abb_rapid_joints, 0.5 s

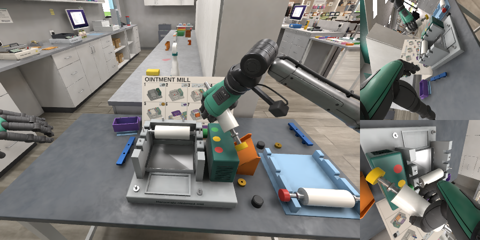R joints 81 38 -61 102 68 -83 -67, 569 -107 1067, 70 -27 -66, -18 83 -53, 42, tips 17 19 124, 22 75 125, 4 75 125, -12 75 121, -27 72 109. L joints 5 41 45 117 92 -98 -68, 398 402 1063, 50 -4 -86, -32 92 -23, 96, tips 15 12 123, 21 -106 124, 4 -106 125, -13 -107 122, -28 -104 102. Torso joints 268. Base. Head 3 30. Camera 136 4 1339, 81 4 -58, 5 -100 0
T_ROB_R: MoveAbsJ [81.2,38.3,-60.7,102.3,67.9,-83.0,-67.3], vmax, fine, tool0;
T_ROB_R: g_MoveTo 41.6;
T_ROB_R: Set_thumb [17.4,18.5,124.5];
T_ROB_R: Set_index [22.2,75.3,125.3];
T_ROB_R: Set_middle [4.3,74.9,125.1];
T_ROB_R: Set_ring [-12.2,74.6,121.3];
T_ROB_R: Set_little [-26.6,71.7,109.4];
T_ROB_L: MoveAbsJ [5.3,41.4,44.8,116.8,92.3,-97.7,-67.6], vmax, fine, tool0;
T_ROB_L: g_MoveTo 96.0;
T_ROB_L: Set_thumb [15.0,12.0,123.1];
T_ROB_L: Set_index [21.1,-105.7,124.2];
T_ROB_L: Set_middle [4.0,-106.2,125.3];
T_ROB_L: Set_ring [-12.5,-106.9,121.6];
T_ROB_L: Set_little [-28.1,-104.4,102.2];
Set_torso [268.3];
Set_base [0.0,0.0,0.0];
Set_head [2.7,29.6];

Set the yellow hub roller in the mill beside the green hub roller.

T_ROB_R: MoveAbsJ [88.0,22.3,-71.7,92.9,67.4,-89.6,-89.2], vmax, fine, tool0;
T_ROB_R: g_MoveTo 26.6;
T_ROB_R: Set_thumb [15.4,70.5,99.5];
T_ROB_R: Set_index [20.2,45.2,115.3];
T_ROB_R: Set_middle [4.7,58.0,119.7];
T_ROB_R: Set_ring [-11.2,67.6,120.3];
T_ROB_R: Set_little [-26.4,68.1,109.2];
T_ROB_L: MoveAbsJ [5.2,41.3,44.9,116.9,92.3,-97.8,-67.7], vmax, fine, tool0;
T_ROB_L: Set_index [21.1,-105.6,124.2];
